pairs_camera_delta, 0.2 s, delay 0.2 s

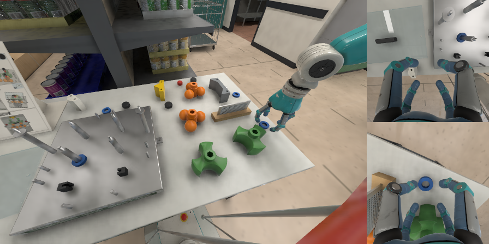R 322 -5 458, -1 65 76, -11 75 -65, 59, tips 0 -35 123, 37 0 123, 0 37 123, -37 0 123. L -430 76 186, 0 63 77, 53 -66 54, 54, tips 0 34 123, 34 0 123, 0 -34 123, -33 0 123. Base. Head -25 50. Camera 1211, 0 -64 -77

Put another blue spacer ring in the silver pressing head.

R: position x=+3 y=+6 z=+8 rotation rx=-0.1 ry=-0.7 rz=-0.8 grip=-10 thumb thumb_x=+0 thumb_y=+2 thumb_z=+0 index index_x=-3 index_y=+0 index_z=+0 middle middle_x=+0 middle_y=-3 middle_z=+0 ring ring_x=+3 ring_y=+0 ring_z=+0 | L: position x=-7 y=+6 z=+1 rotation rx=+0.0 ry=-1.5 rz=-1.8 grip=+1 thumb thumb_x=+0 thumb_y=+0 thumb_z=+0 index index_x=+0 index_y=+0 index_z=+0 middle middle_x=+0 middle_y=+0 middle_z=+0 ring ring_x=+0 ring_y=+0 ring_z=+0 | base forward=+0 left=+0 turn_left=+0.0
